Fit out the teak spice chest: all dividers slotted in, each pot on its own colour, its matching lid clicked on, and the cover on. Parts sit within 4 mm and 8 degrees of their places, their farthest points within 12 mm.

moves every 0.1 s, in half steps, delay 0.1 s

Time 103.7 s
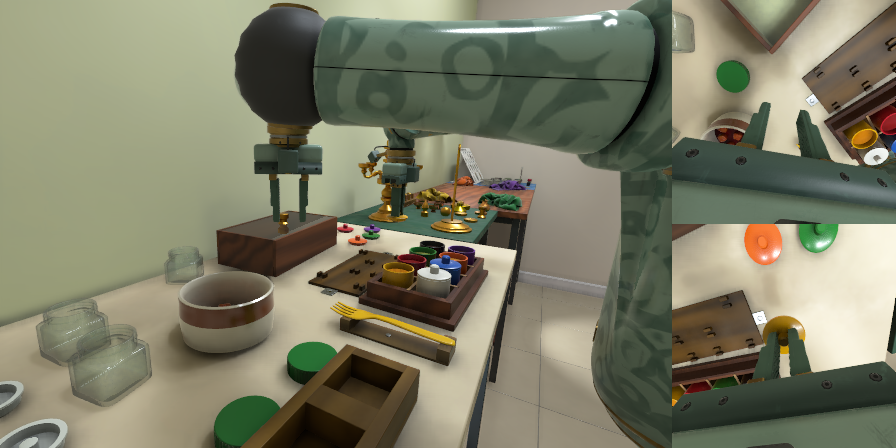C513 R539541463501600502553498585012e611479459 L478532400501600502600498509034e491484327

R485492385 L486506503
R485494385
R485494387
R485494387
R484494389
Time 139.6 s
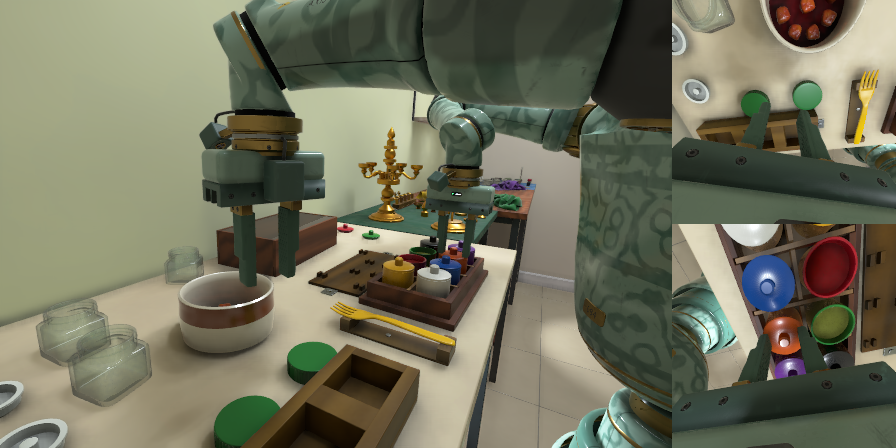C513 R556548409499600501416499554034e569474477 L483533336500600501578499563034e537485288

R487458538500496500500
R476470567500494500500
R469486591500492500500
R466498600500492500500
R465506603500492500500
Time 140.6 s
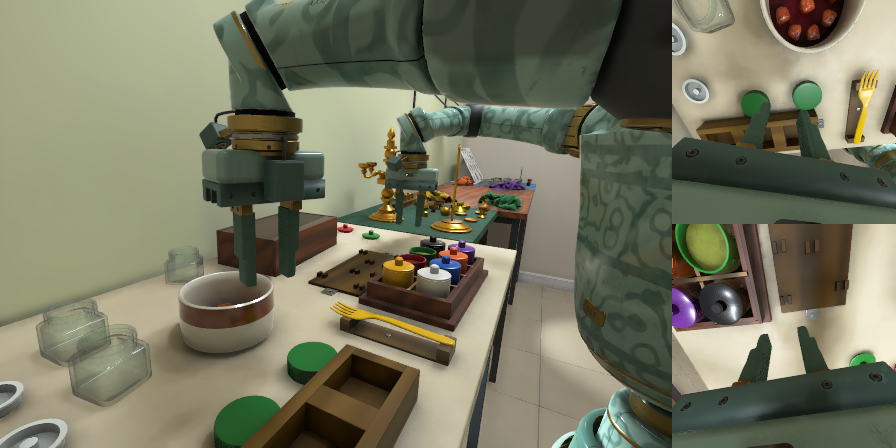C513 R542544451500600500409500542034e593479500 L483533336500600501578499563034e537485288

R464520601502492499500
R464520601503492501500
R464520601503492501500
R464522601503492501500
R464524599501492502500
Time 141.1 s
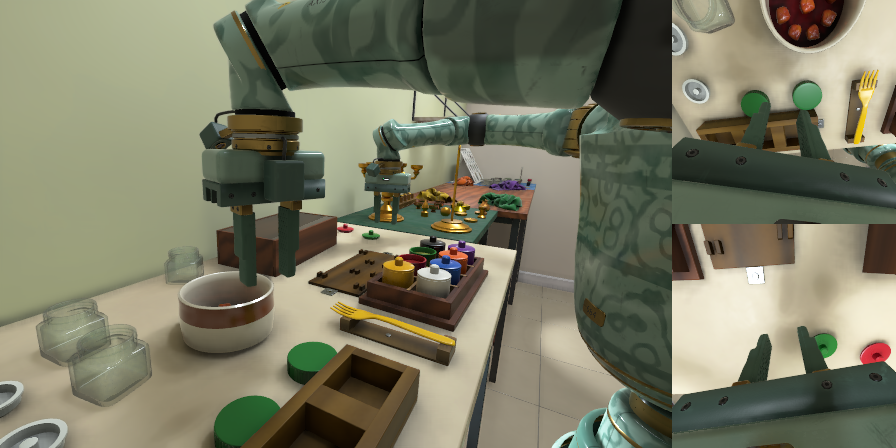C513 R533549479501600500406501535034e600485503 L483533336500600501578499563034e537485288

R467524591501492502500
R475522565503494501500
R485520537503496501500
R492512513
hold
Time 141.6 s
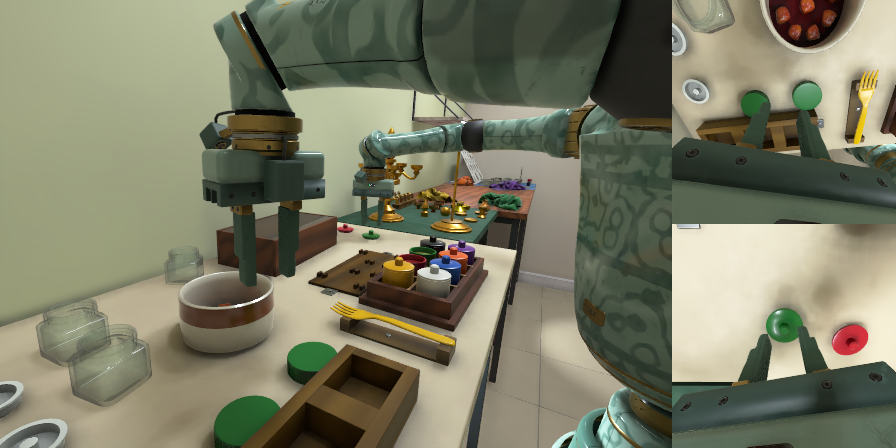C513 R527555496501600501405501530034e598489503 L483533336500600501578499563034e537485288

hold
hold
R501512497e502498499
R503526495
R503528497
R501524497
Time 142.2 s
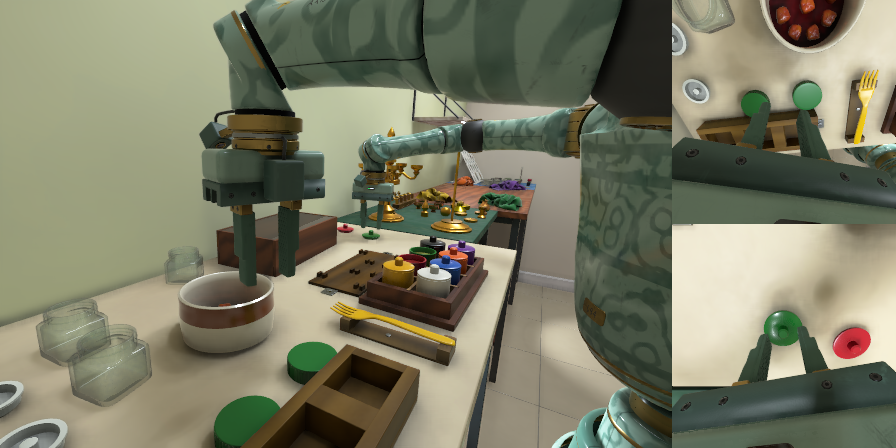C513 R527558496500600501405500530034e597490502 L483533336500600501578499563034e537484288

R500514500
R500506500
hold
hold
R502498499500500500466
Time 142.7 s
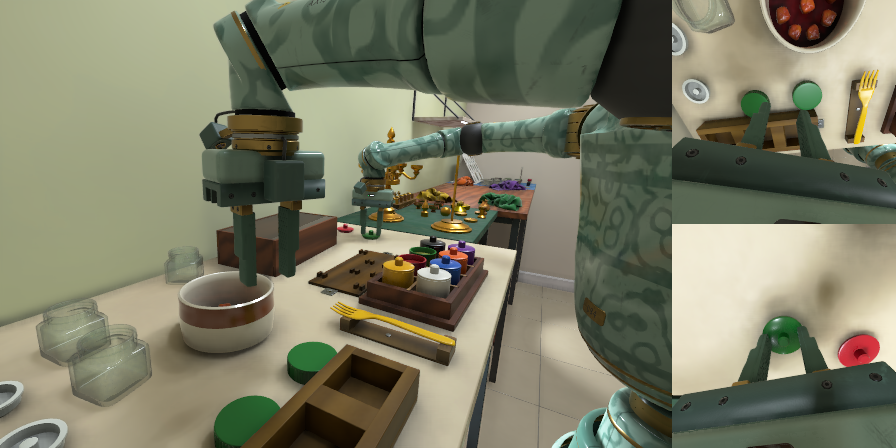C513 R527562496500600501405500530034e597492502 L483533336500600501578499563034e537484288

hold
hold
hold
R500496500
R500476500
R501450496501496502500
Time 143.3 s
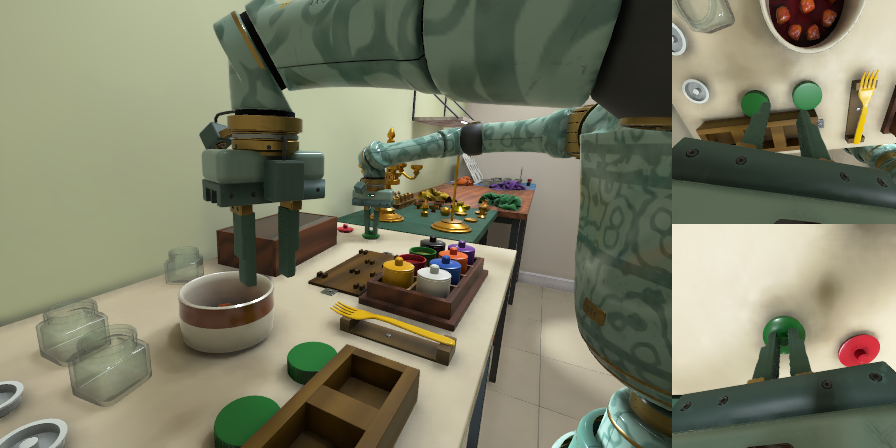C513 R527561496500600501405500530012e597491502 L483533336500600501578499563034e537484288

R505426484501492502500
R510416467500490500500
R514430442499486498500
R520452422499484498500
R523474406499482498500e494478496
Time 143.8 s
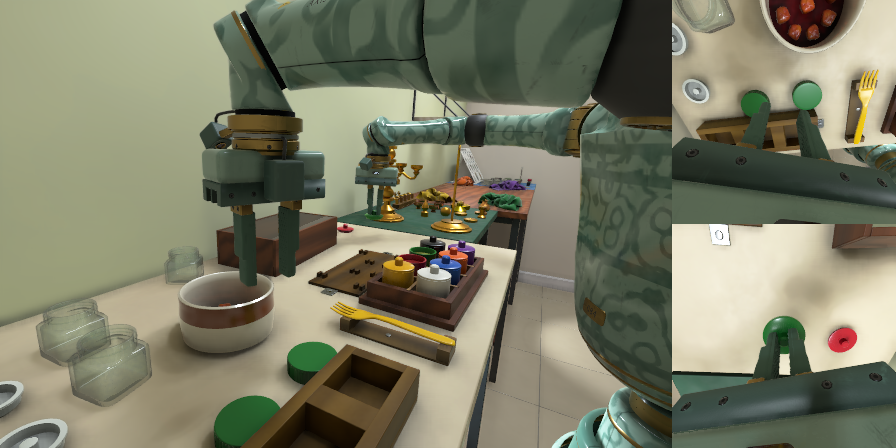C513 R528544489499600501403499523012e599485503 L483533336500600501578499563034e537484288

R525488399499482498500
R524492397499482498500
R525494399499482498500
R526494396498482501500
R526494396498482501500
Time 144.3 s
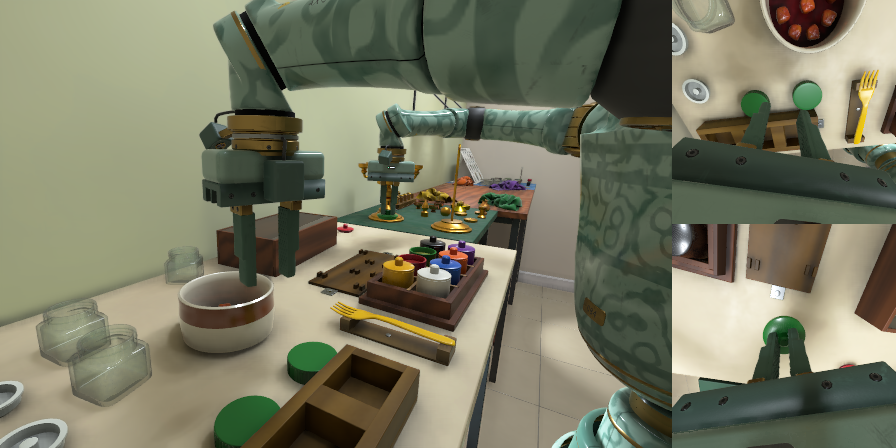C513 R534540463500600502400500507012e595481501 L483533336500600501578499563034e537484288

R524492397499482498500
R525492399499482498500
R524492397498482501500
R525492399498482501500
R524496403499482498500
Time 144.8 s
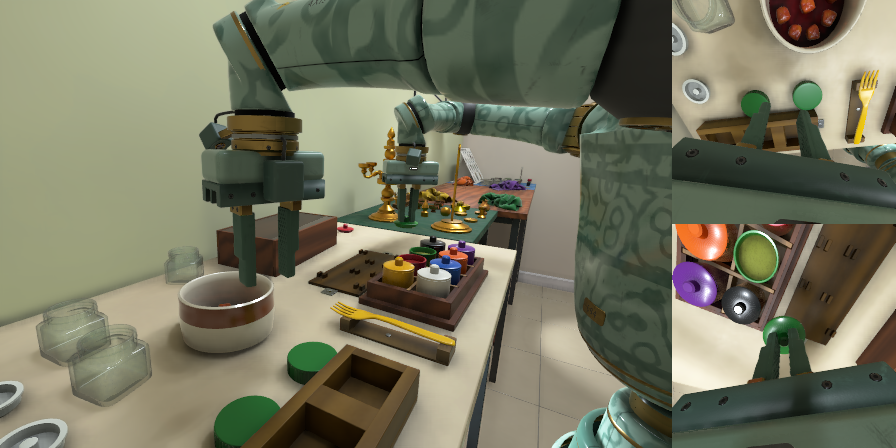C513 R539539436499600501400499491012e584478493 L483533336500600501578499563034e537484288

R521500413499484498500
R515508438498490501500
R508516468498494501500
R504512488
R501504497
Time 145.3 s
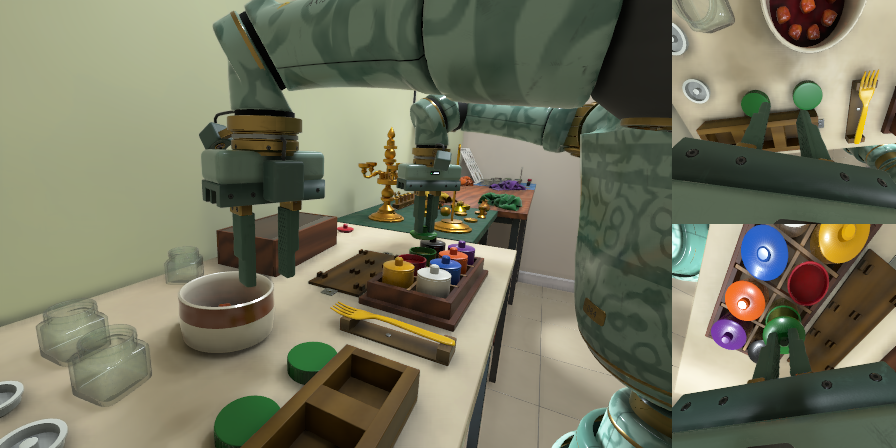C513 R544540417499600501402500479012e573477482 L483533336500600501578499563034e537484288

hold
hold
R501512502
R500524500
R502526499
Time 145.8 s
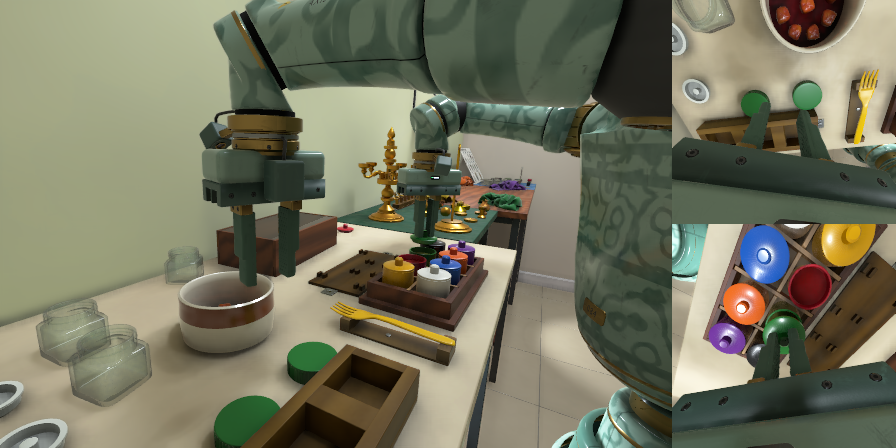C513 R544542417500600501402500479012e573478482 L483533336500600501578499563034e537484288

R502520499
R502518499
R500518500
R500520500
R503524501
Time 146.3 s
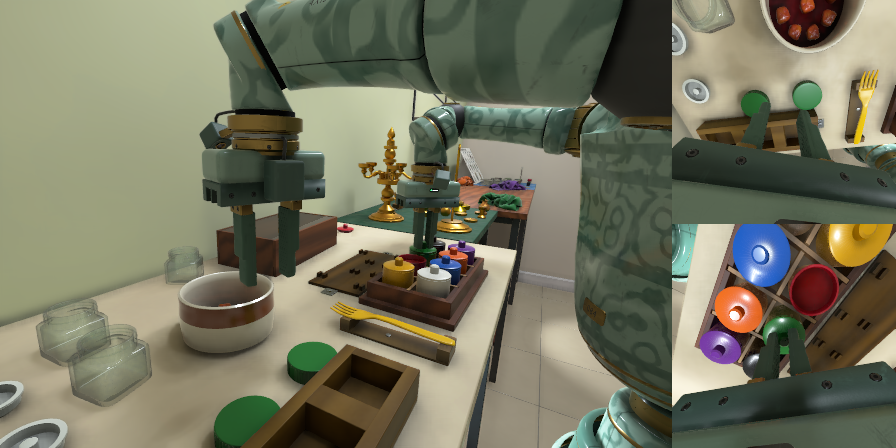C513 R544547417499600501402500479012e572482482 L483533336500600501578499563034e537484288

R503524501
R501518502
R501496502
R501474502
R500470500
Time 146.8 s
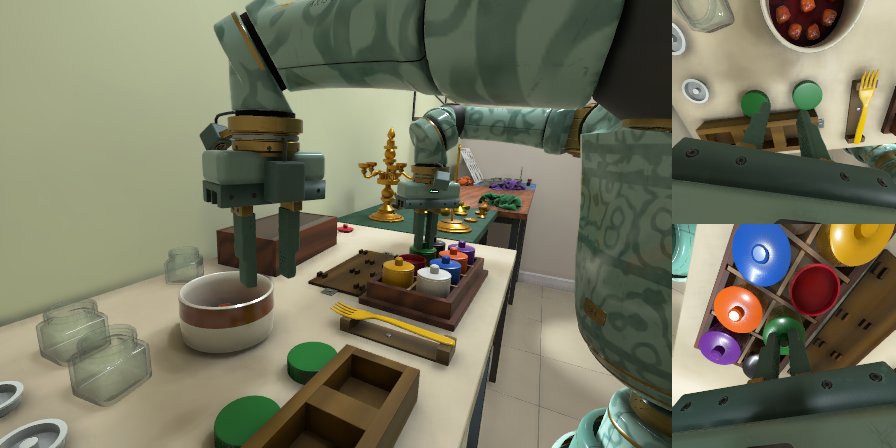C513 R544547417500600501402500479012e572482482 L483533336500600501578499563034e537485288

hold
hold
hold
hold
hold
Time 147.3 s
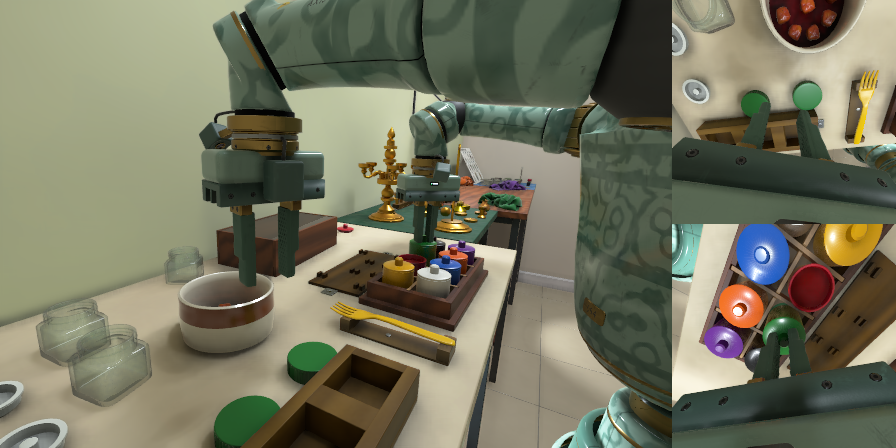C513 R544544417500600501402500479012e573480482 L483533336500600501578499563034e537484288

R502508499
R502518499
R502520499
R502512499500500500522
hold
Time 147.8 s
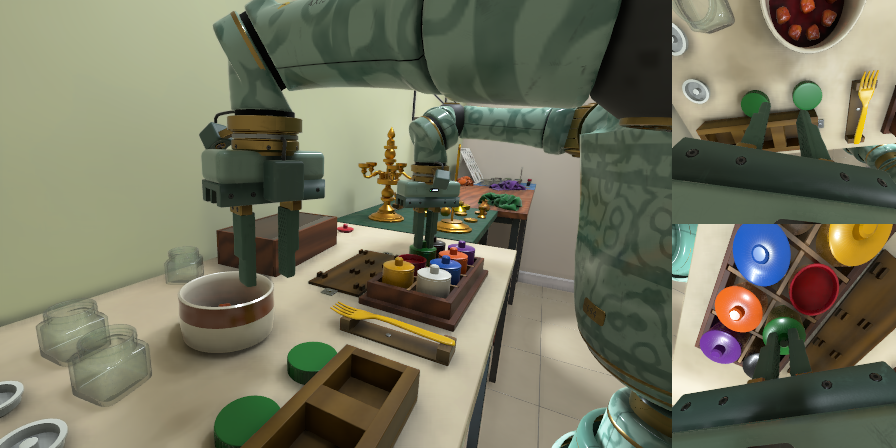C513 R544548417500600501402500479012e572482482 L483533336500600501578499563034e537484288

R500500500
R500500500
R501498502
R501482504
R497466511500496500500
R487468536503490501500
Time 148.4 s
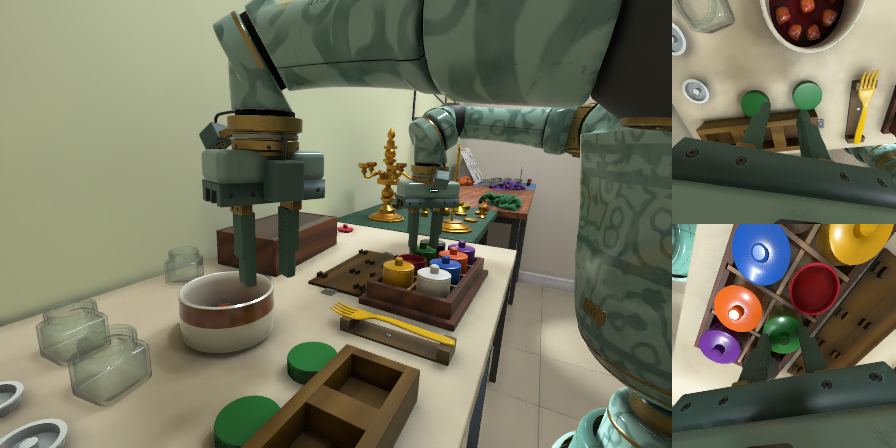C513 R544547417500600501402500479034e573481482 L483533336500600501578499563034e537484288

R476478567503484501500
R467490589503480501500
R464498599505478503500
R462504601507476502500
R462508601505476503500
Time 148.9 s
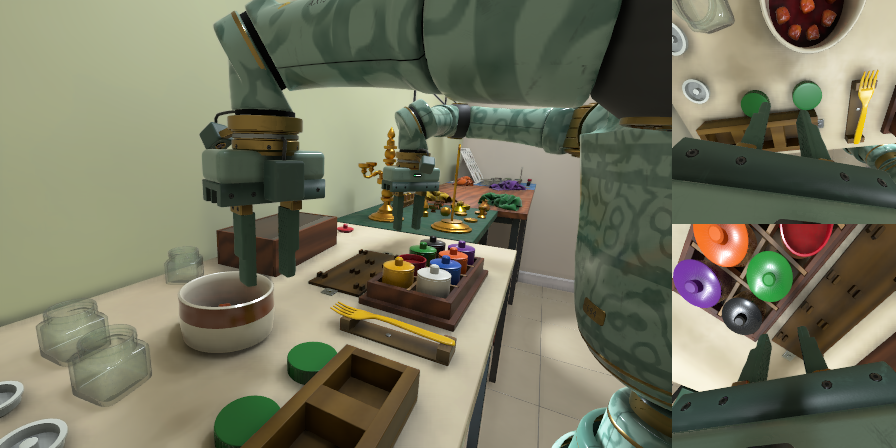C513 R537542435498600503406500465034e581481491 L483533336500600501578499563034e537484288

R462510601505476503500
R463512603506476504500
R462512601506478504500
R462512601506478504500
R462512599506476504500
